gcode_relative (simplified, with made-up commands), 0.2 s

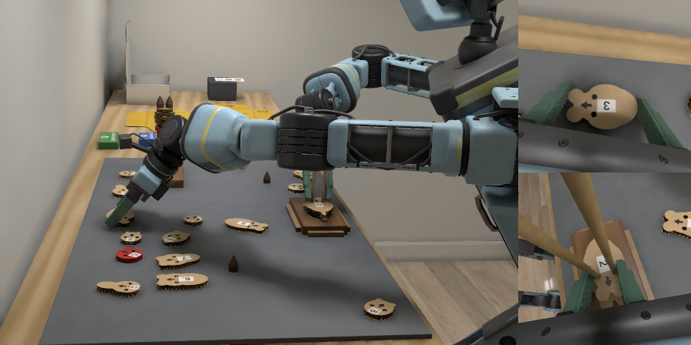R 414 -28 62, -16 63 -76, 97 25 0, 32. L 802 106 26, 62 12 -78, 18 -98 0, 90. Base. Camera 272 1290 515, 19 -94 -30, -98 -21 4

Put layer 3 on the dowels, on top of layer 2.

T1 G91 G1 X0.0 Y0.0 Z0.0 A0.0 B0.0 C0.0 S31.6
T2 G91 G1 X0.2 Y-0.3 Z-0.1 A0.0 B0.0 C0.0 S81.0
